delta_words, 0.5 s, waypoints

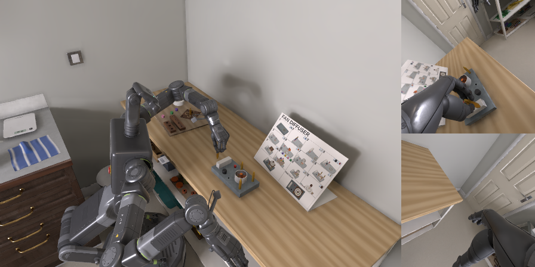R 80 851 477, 0 100 0, 87 0 -49, 96, tips 15 -12 123, 21 106 124, 4 106 125, -13 107 122, -28 104 102. L 80 890 1076, -1 100 0, -56 -1 83, 4, tips 15 -38 124, 24 -56 125, 6 -58 125, -10 -43 56, -22 -42 51. Base. Camera 1033, -1 59 81, 100 1 0

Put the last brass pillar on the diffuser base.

R right 0 tipaway 0t500500500 L right 55 down 17 near 95 tipaway 0 close 4t501491497i499505498m501505498r500500500l501501500 B500500500
